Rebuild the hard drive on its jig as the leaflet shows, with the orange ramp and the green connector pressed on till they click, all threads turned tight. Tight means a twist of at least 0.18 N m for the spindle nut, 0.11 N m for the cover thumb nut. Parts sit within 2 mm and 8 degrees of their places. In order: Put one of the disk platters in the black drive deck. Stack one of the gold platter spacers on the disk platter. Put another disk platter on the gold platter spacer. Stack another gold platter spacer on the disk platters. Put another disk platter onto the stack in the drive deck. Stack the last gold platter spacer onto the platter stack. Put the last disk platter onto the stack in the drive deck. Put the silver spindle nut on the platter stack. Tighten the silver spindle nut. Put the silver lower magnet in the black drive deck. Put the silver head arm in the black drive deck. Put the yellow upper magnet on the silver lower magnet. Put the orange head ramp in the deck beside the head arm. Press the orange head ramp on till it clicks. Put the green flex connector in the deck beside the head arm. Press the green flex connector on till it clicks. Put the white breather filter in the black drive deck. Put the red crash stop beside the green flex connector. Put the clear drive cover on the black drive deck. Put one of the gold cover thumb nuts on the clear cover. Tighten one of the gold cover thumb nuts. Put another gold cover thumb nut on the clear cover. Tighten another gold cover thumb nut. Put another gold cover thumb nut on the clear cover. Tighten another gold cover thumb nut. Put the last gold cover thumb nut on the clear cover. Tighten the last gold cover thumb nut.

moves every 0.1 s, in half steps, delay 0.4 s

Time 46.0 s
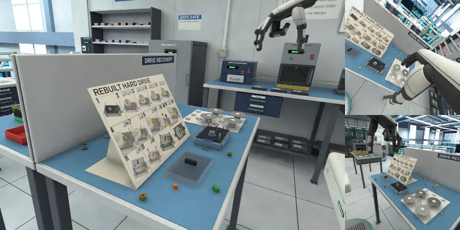C518 R600501466500600498414501550120t522494677i534634678m509639678r486557594l470555585e627434351

R444576548504510500500t500502500i500499500m500498500r500500499l501500500
R445574546504510500500
R446576549503510502500r500500501l500500501
R448574550505510503500
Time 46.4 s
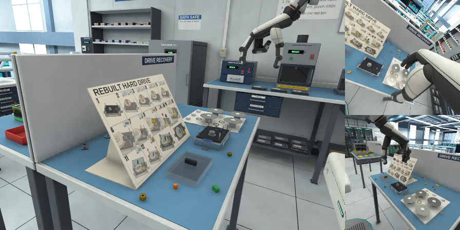C518 R588517477500600498417501556105t522503677i533629678m509630678r486557594l470555585e626435361

R446576549506510501500
R447576547504510500500
R447578547503508502500
R447578547503508502500
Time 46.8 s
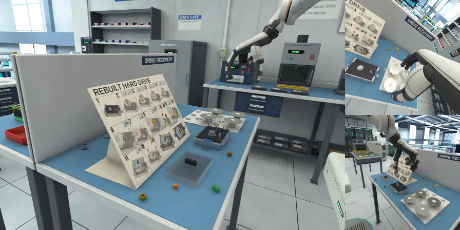C518 R577534488500600498421502562102t521505677i533628678m509628678r486557594l470555584e623438373

R449578544504510500500
R449580544504510500500
R453578541506508501500
R458574537505508503500
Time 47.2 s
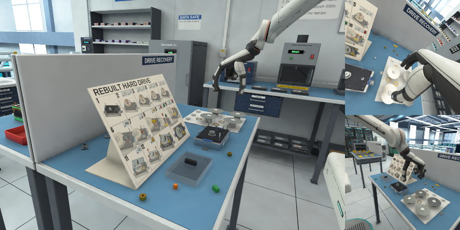C518 R565551498500600498426501567102t521505677i533628678m509629678r486557594l469555585e617444387

R465564530503506502500
R476548523504504500500
R482538514504504500500
R491518506
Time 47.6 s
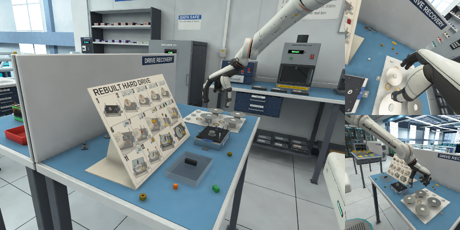C518 R554569507500600499430501572102t521505677i533628678m509629678r486557594l469555585e610453399

hold
hold
hold
hold
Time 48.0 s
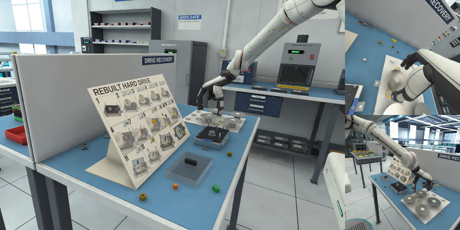C518 R549580512500600499433501574102t522505677i533628678m509629678r486557594l469555585e606461407

hold
hold
R500496496
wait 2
R502496497
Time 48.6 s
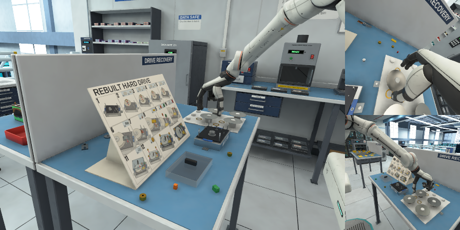C518 R549579512500600500433500574102t521505677i533628678m509629678r486557594l469555585e606461407

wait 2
R502504497
R506516494
R506524494
R503522495
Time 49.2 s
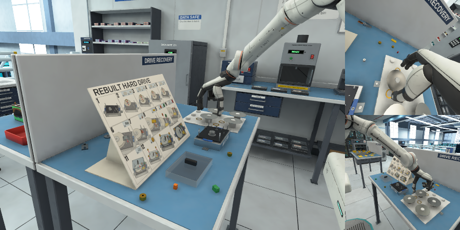C518 R549579512500600500433500574102t521505677i533628678m509629678r486557594l469555585e606461407

R500516496
R499512497
R501506498
R501500498
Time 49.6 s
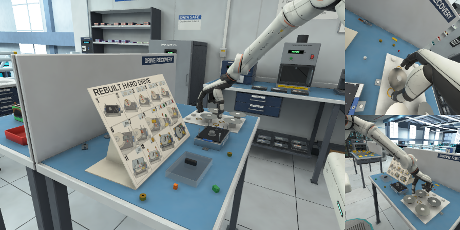C518 R550583511500600500433500574102t521505677i533628678m509629678r486557594l469555585e606462408

hold
hold
hold
Rt500504500i500496500m500497500
